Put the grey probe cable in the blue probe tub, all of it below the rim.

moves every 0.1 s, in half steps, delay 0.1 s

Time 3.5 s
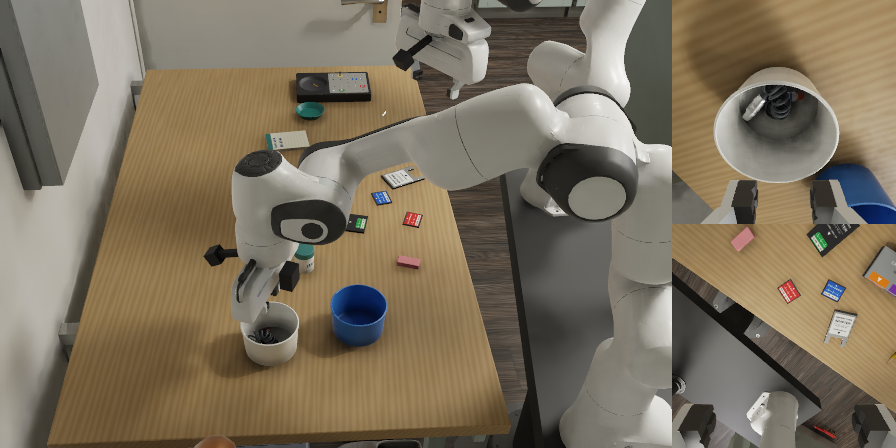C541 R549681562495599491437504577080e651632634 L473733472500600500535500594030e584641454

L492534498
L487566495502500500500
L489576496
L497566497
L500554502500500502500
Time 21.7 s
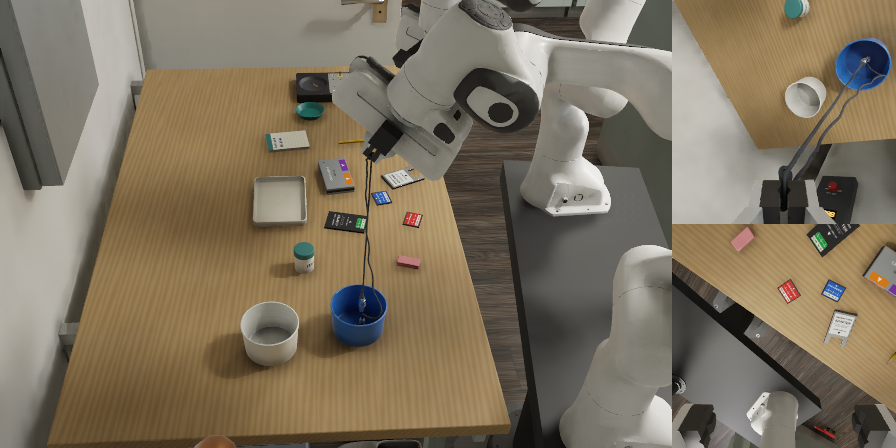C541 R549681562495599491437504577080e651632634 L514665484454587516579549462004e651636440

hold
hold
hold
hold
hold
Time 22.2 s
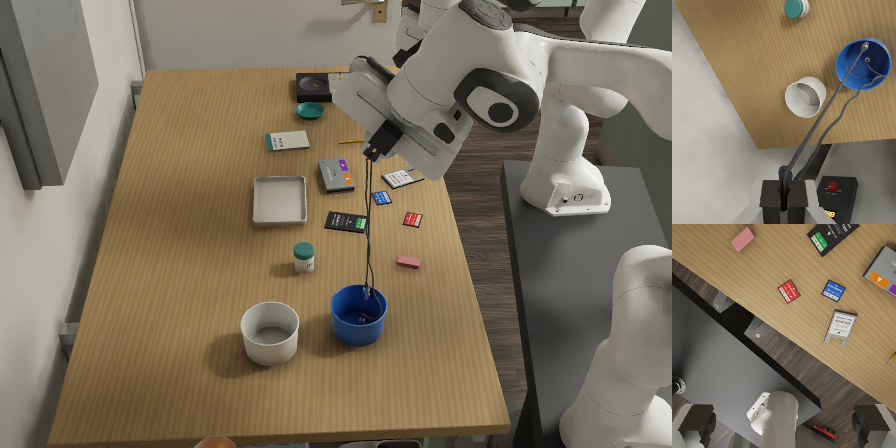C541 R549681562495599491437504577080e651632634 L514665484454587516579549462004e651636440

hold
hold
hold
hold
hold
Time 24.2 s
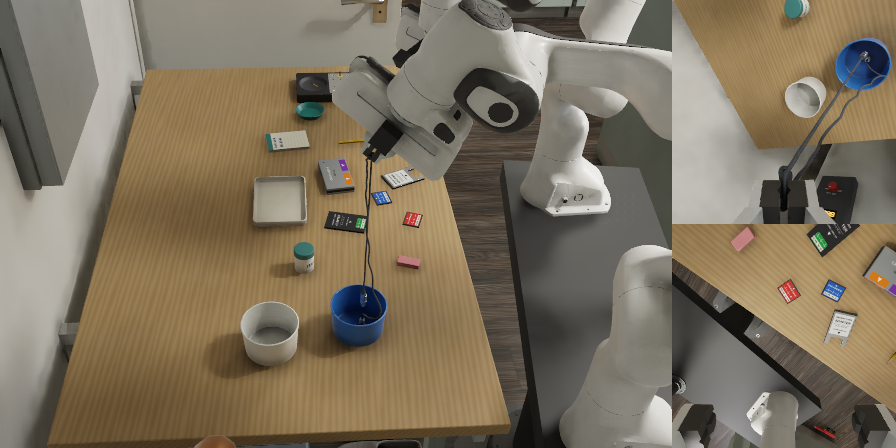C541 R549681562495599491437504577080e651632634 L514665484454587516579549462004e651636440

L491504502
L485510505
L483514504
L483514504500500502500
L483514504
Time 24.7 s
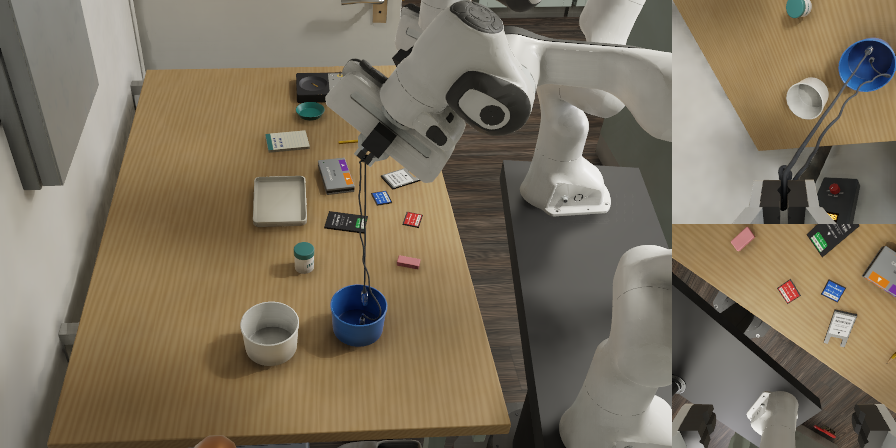C541 R549681562495599491437504577080e651632634 L511667485454587516579549462004e648635440

L483518504
L483516504
L483516504
L482518506500500502500
L487518503
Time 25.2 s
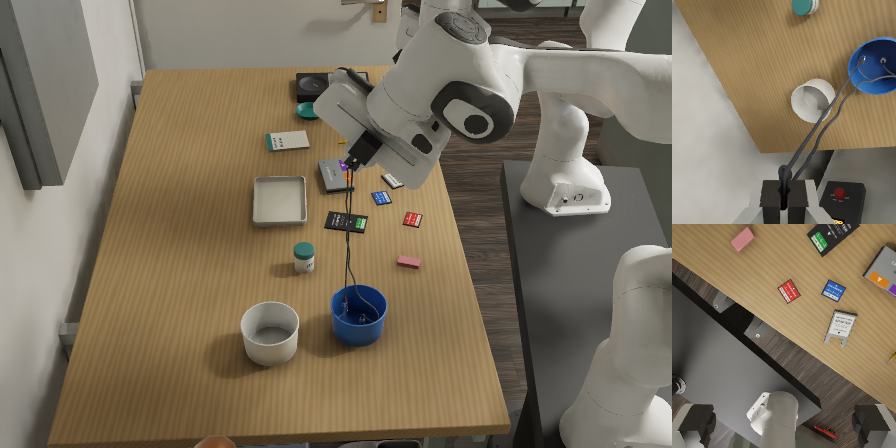C541 R549681562495599491437504577080e651632634 L506672486453587516578549462004e643633442

L503520495
L520520482
L529524478500500500500
L527530481498500498500
L522536484
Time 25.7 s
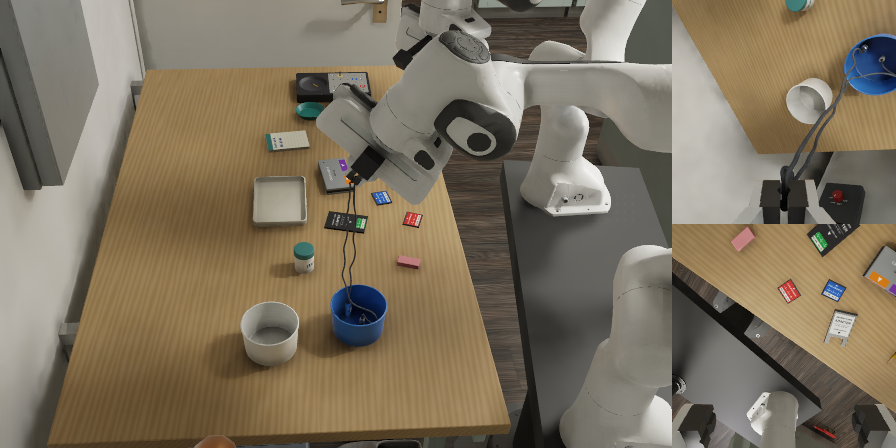C541 R549681562495599491437504577080e651632634 L510678483452587516578550462004e648635440

L519534486498500500500
L512522492498500500500
hold
L500500500
hold
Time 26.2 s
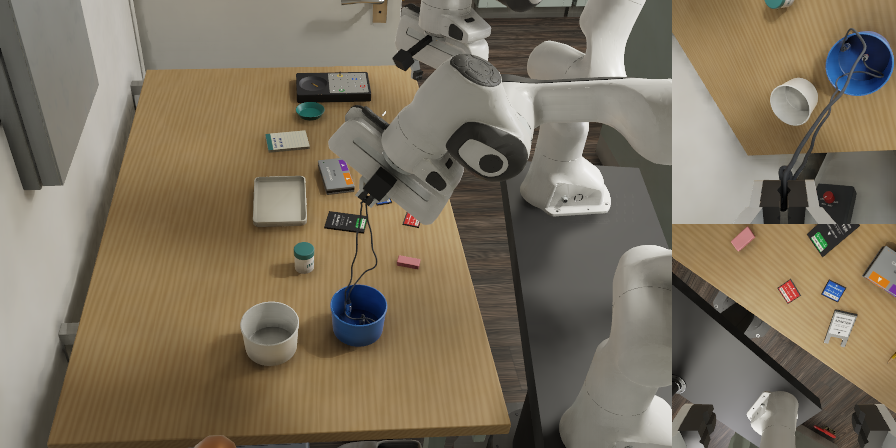C541 R549681562495599491437504577080e651632634 L513684481453587514578549461004e650636440

hold
hold
hold
hold
hold
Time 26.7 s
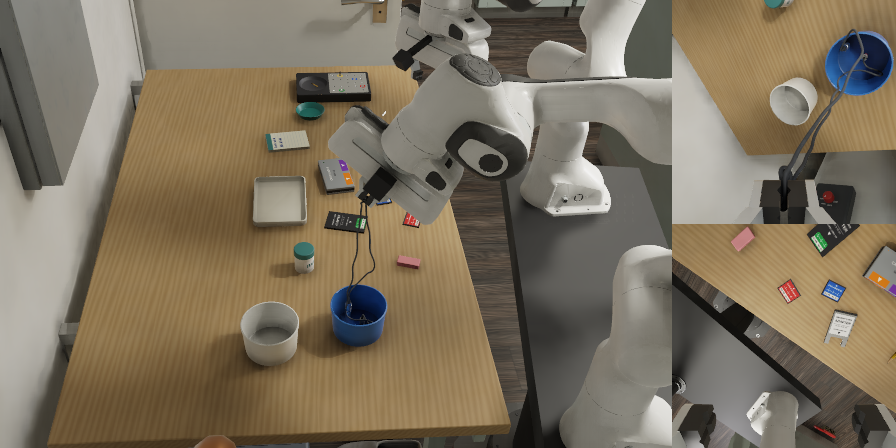C541 R549681562495599491437504577080e651632634 L513684481453587514578548461004e650636440

hold
hold
hold
hold
hold
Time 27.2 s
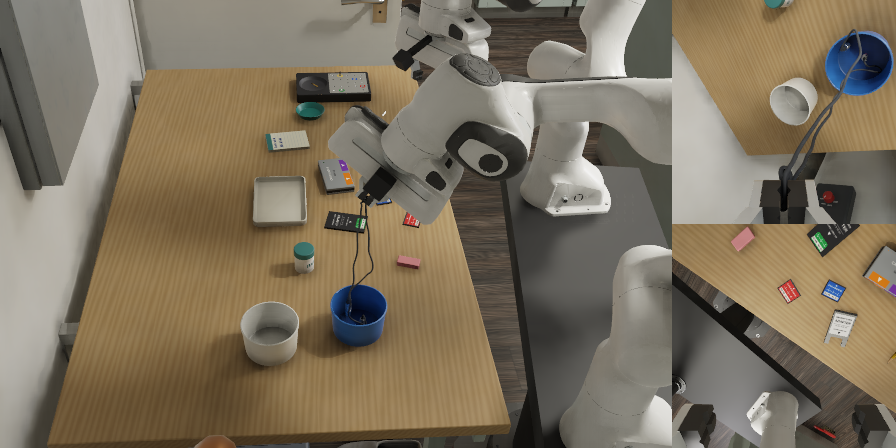C541 R549681562495599491437504577080e651632634 L513684481453587514578548461004e650636440

hold
hold
hold
hold
hold
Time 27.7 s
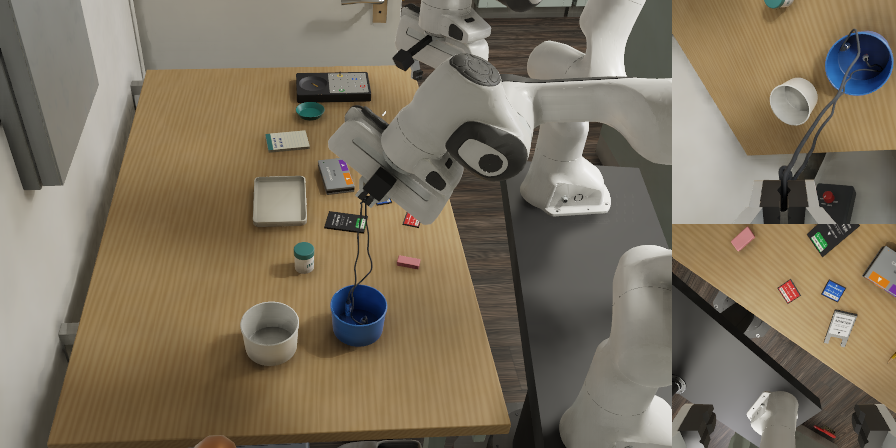C541 R549681562495599491437504577080e651632634 L513684481453587514578548461004e650636440

hold
hold
hold
hold
hold
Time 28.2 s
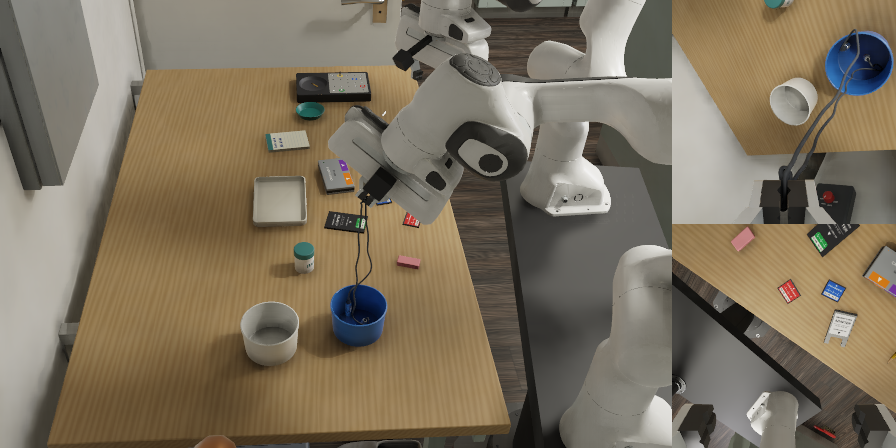C541 R549681562495599491437504577080e651632634 L513684481453587514578548461004e650636440

hold
L499500485498500500500
L499500469
L499502459498498502500
L501502459496498501500e511504506
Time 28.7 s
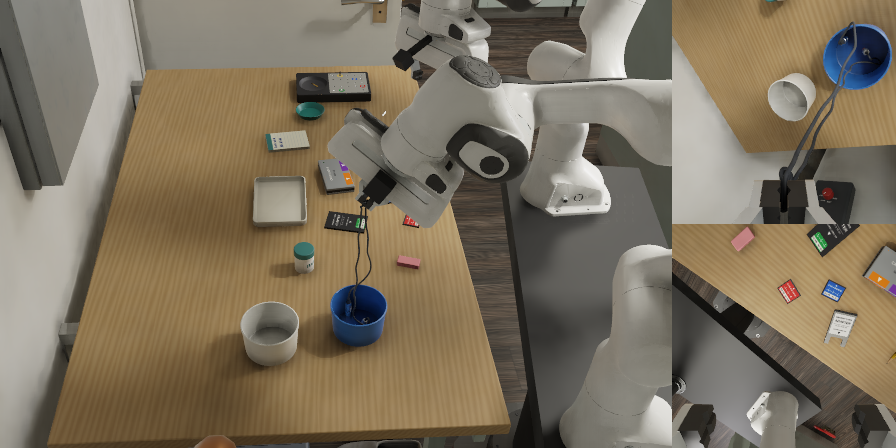C541 R549681562495599491437504577080e651632634 L513684476453587513578548461004e651636439

L499504467494500501500
L500506473
L499506485498498500500
L501500496
hold
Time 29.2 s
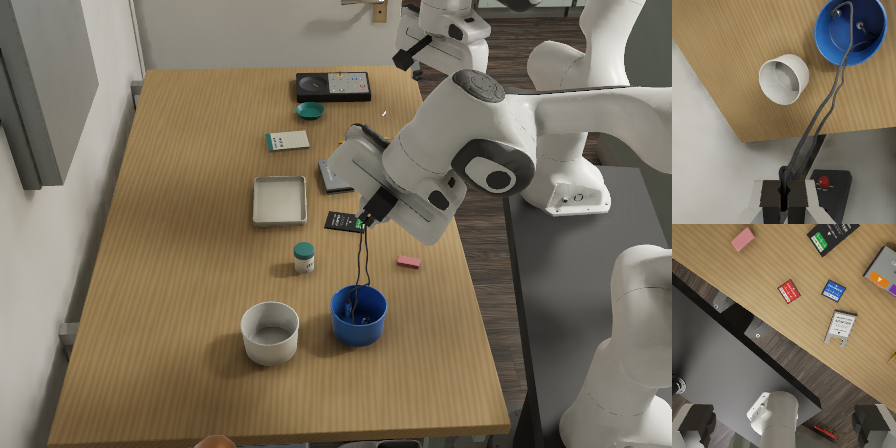C541 R549681562495599491437504577080e651632634 L512685470453587510578547460004e653637440

hold
hold
hold
hold
hold
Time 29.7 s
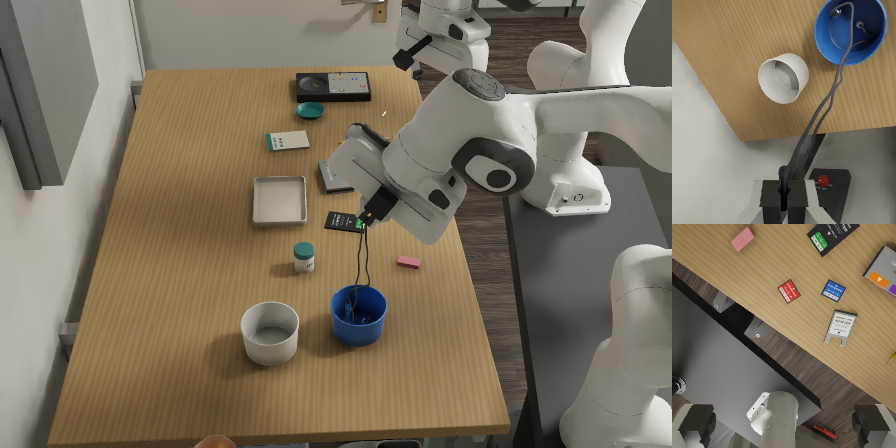C541 R549681562495599491437504577080e651632634 L513685470453588510579547460004e653637440

hold
L499514504499500496500
L500530510500500492500
L499542516498502489500
L501546516499502487500
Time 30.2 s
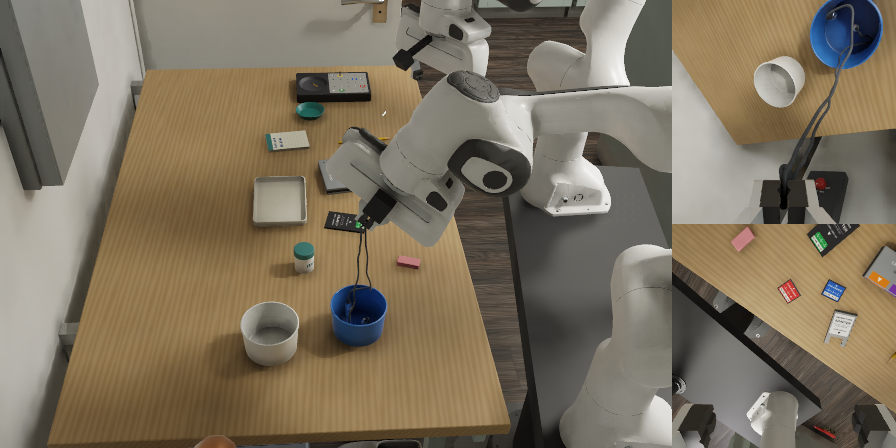C541 R549681562495599491437504577080e651632634 L512689471456589510580544460004e650635441

L500552520499500485500
L501558523499500485500
L500560527497502485500
L500562527498500483500
L501566525498500481500
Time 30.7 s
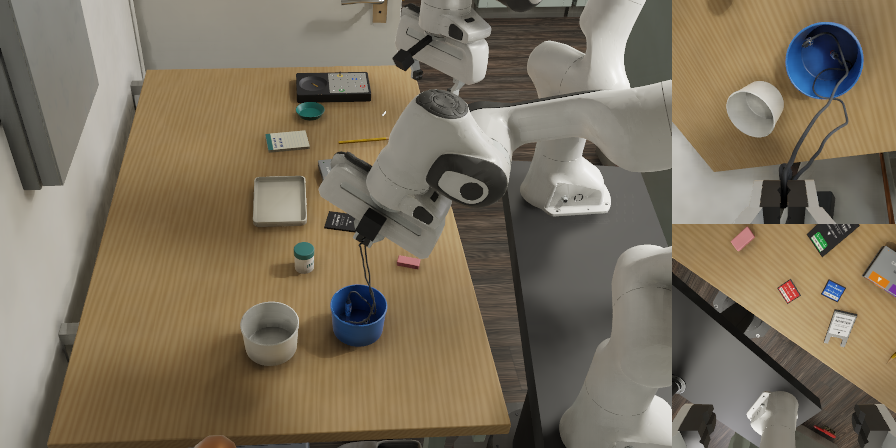C541 R549681562495599491437504577080e651632634 L512705477469595508585531458004e639632443

L500570520498500483500
L499572512496500483500
L499570506494500480500
L500564502496500483500
L500554500497500487500
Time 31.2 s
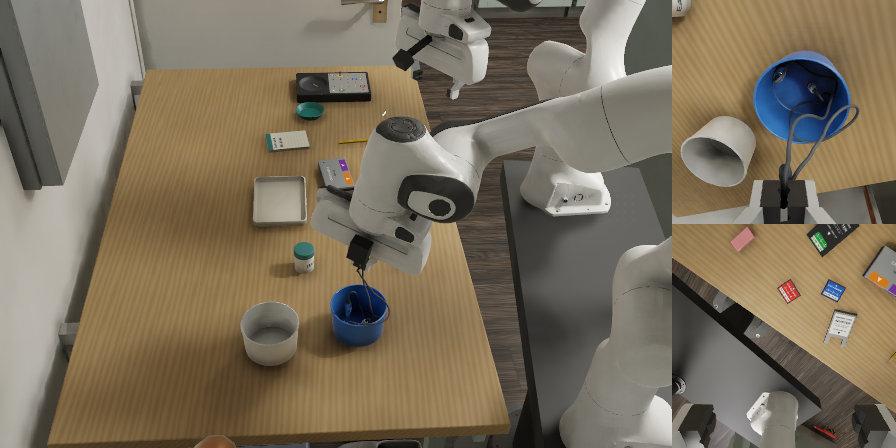C541 R549681562495599491437504577080e651632634 L512724481487599504590514458004e624631447

L500532498497500493500
hold
hold
hold
hold
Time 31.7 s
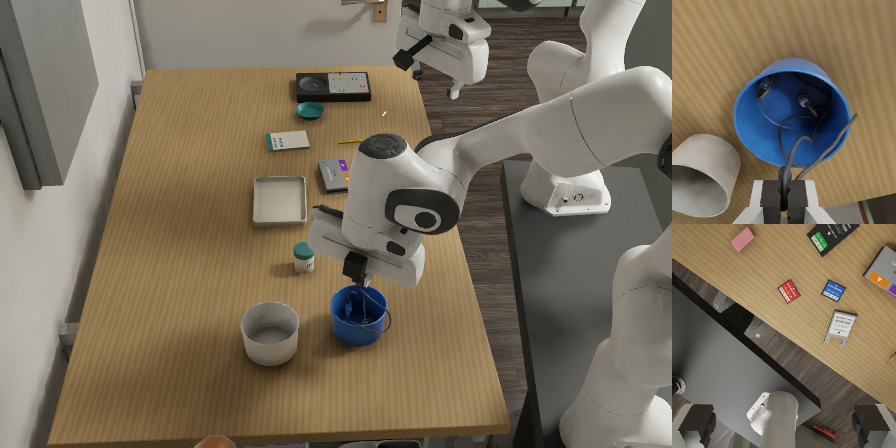C541 R549681562495599491437504577080e651632634 L512730481491600502590509457004e621631448

hold
L497484514502500502500
L493468525503500507500
L491460533504502509500
L489466532504500509500
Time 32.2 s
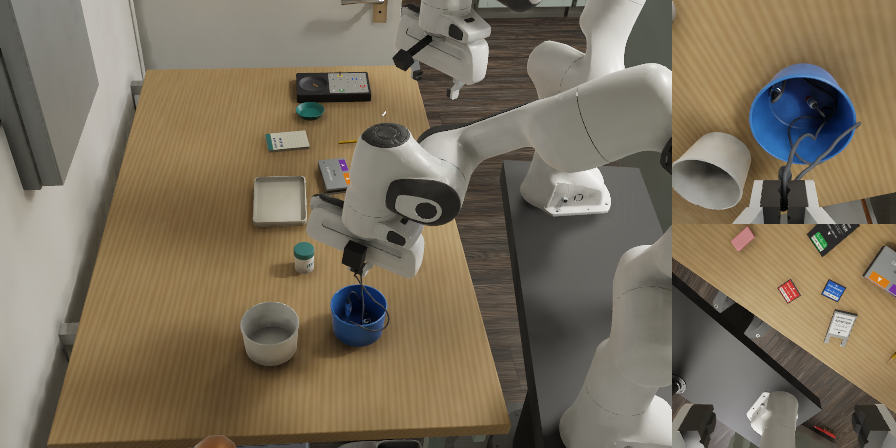C541 R549681562495599491437504577080e651632634 L511724486487599504589513457004e623631448

L487474530505500507500
L490484527
L495504515
L499522506499500496500
L501536496496500491500
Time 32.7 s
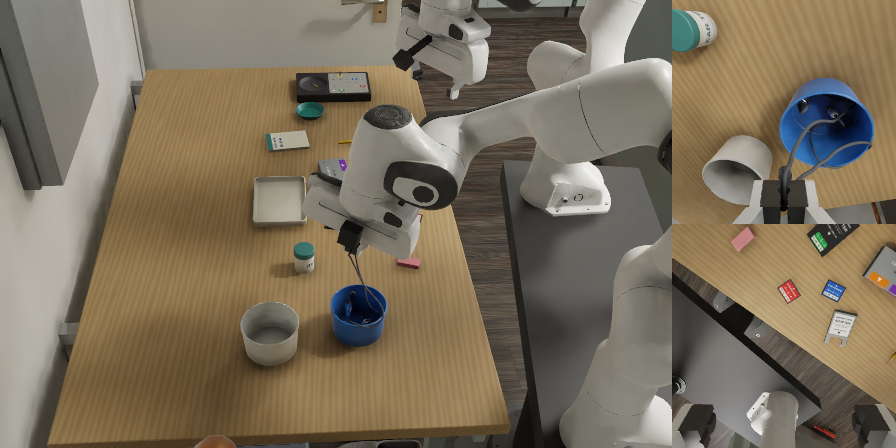C541 R549681562495599491437504577080e651632634 L509722491485599506589516457004e621631449

L501542494496500489500
L504544491496500489500
L505540487496500489500
L504524491
hold
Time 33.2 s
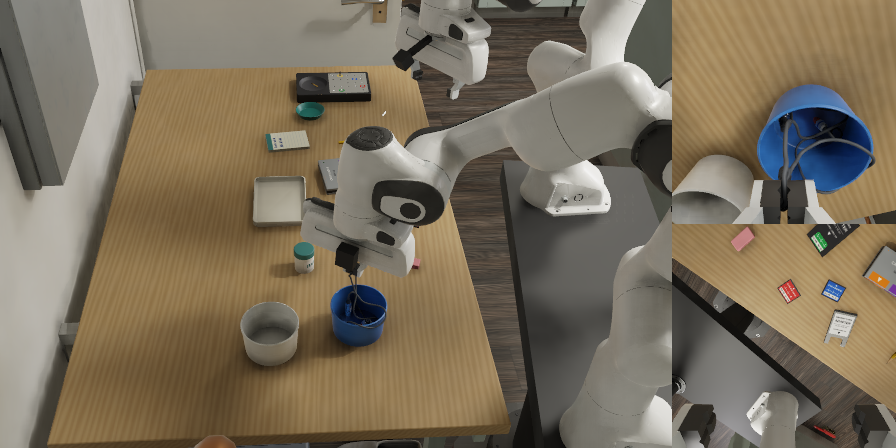C541 R548681562495599491437504577080e651632634 L510733489495600503590506457004e614631451

hold
hold
L500470500501500506500
L500438502504500517500
L499412504507500524500
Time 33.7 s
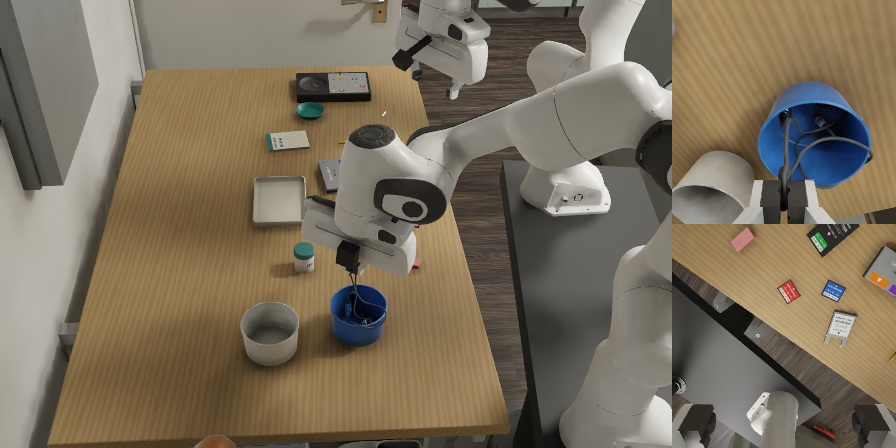C541 R549681562495599491437504577080e650632634 L510726489488599504590512457004e620631449

L497406503509500524500
L497412503508500522500
L499428504506500518500
L499460504504500509500
hold
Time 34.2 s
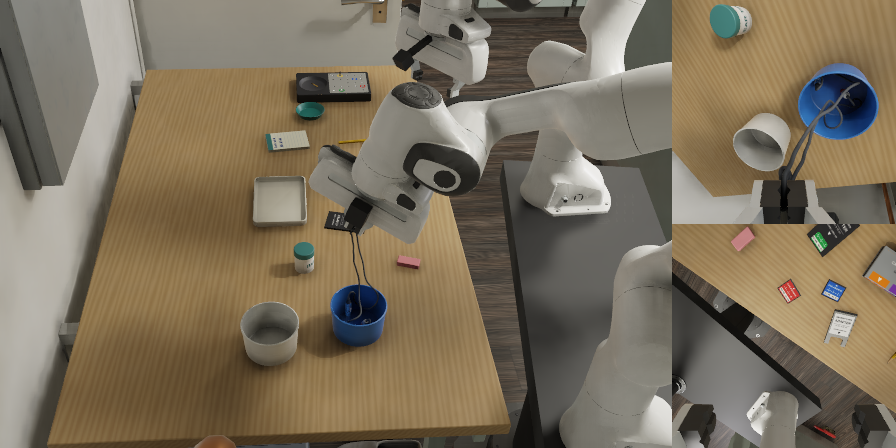C541 R549681562495599491437504577080e651632634 L510705490471595510586531459004e633631445

hold
hold
hold
hold
hold
